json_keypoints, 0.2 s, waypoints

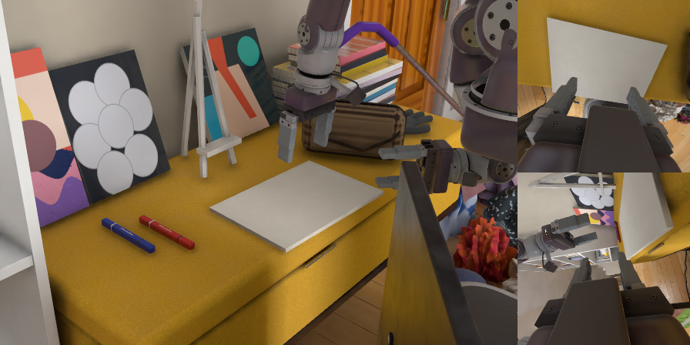R 322 17 87, 68 73 0, 0 0 -100, 51. L 450 108 124, 10 0 -99, -5 -100 0, 94. Camera -179 974 612, 58 -68 -46, -75 -66 2
{"right": {"points": [240.7, -70.8, 87.1, 322.3, 17.0, 122.8, 322.7, 16.9, 51.8]}, "left": {"points": [437.5, 108.5, 243.5, 446.8, 51.4, 123.8, 452.3, 165.3, 124.3]}}

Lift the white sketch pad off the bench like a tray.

{"right": {"points": [241.6, -70.8, 60.6, 323.2, 17.1, 96.3, 323.5, 17.0, 25.3]}, "left": {"points": [438.1, 108.5, 217.3, 447.4, 51.5, 97.7, 453.0, 165.4, 98.1]}}
